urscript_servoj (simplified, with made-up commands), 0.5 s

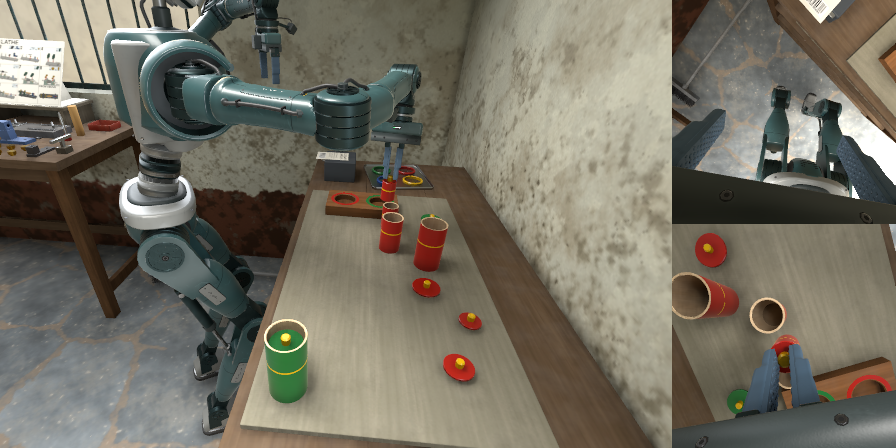R joints 89 57 -85 97 -92 108 -13, 447 -337 1012, -15 -18 -97, -80 60 1, 12. L joints 127 48 -93 123 -56 97 -104, 313 163 1161, 0 0 -100, 0 -100 0, 110. Torso joints 414. Base. Camera -18 -962 1321, 40 76 -51, 90 -44 4
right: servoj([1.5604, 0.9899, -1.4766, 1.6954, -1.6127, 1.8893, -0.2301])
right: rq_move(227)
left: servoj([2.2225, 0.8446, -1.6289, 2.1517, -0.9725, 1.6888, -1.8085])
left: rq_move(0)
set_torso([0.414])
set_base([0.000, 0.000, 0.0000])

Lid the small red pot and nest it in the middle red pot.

right: servoj([1.5391, 0.7871, -1.5327, 1.4958, -1.6437, 1.8115, -0.2250])
right: rq_move(255)
left: servoj([2.2231, 0.8453, -1.6284, 2.1510, -0.9711, 1.6896, -1.8089])
set_torso([0.413])
set_base([0.000, 0.000, 0.0001])
